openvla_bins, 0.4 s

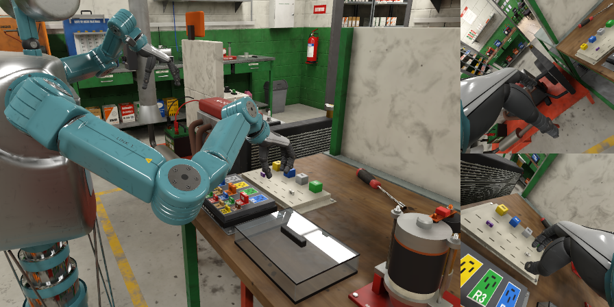R 128 47 940, 12 91 41, 86 -30 41, 35, tips 15 21 124, 24 72 125, 6 72 125. L -236 -238 1171, 2 93 36, -87 19 -45, 96, tips 15 12 123, 21 -106 124, 4 -106 125. Base. Camera 480, -2 -93 -36

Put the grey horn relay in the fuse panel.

178 123 177 126 127 131 94 128 128 128 128 128 128 128 128 128 128 128 128 128 128 128 255 128 128 128 128 128 128 128 128 128 128 128 128
